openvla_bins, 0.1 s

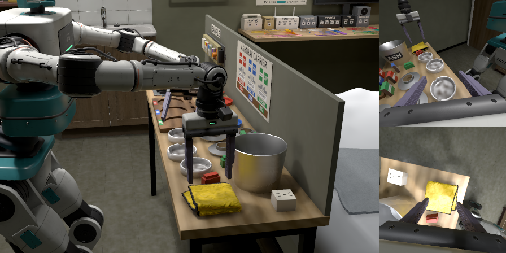R 50 124 1115, 1 93 37, -97 9 -21, 90. L -35 -29 1517, -18 78 -60, -98 -7 20, 104. Base. Camera 606, 0 -93 -36

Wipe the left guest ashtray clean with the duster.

128 128 128 128 128 128 179 129 132 128 128 128 128 207 128 128 128
